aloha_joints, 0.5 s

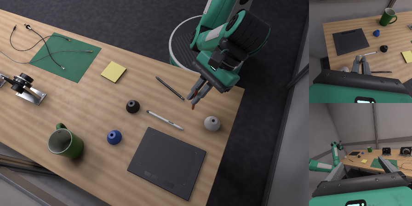R joints 35 26 -9 120 -88 67 -21, 546 -103 324, 27 96 -7, 96 -27 -4, 110. L joints 33 19 56 113 12 -114 144, 468 666 155, 65 19 -74, 30 -96 1, 8. Torso joints 572. Camera 606 884 672, -5 -43 -90, -94 33 -10
[0.579, 0.325, 0.976, 1.980, 0.205, -1.998, 2.514, 0.07, 0.609, 0.452, -0.152, 2.098, -1.533, 1.164, -0.370, 1.00, 0.572]

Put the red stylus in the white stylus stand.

[0.451, 0.393, 0.994, 2.021, 0.356, -2.013, 2.608, 0.00, 0.609, 0.452, -0.152, 2.097, -1.534, 1.164, -0.371, 1.00, 0.572]
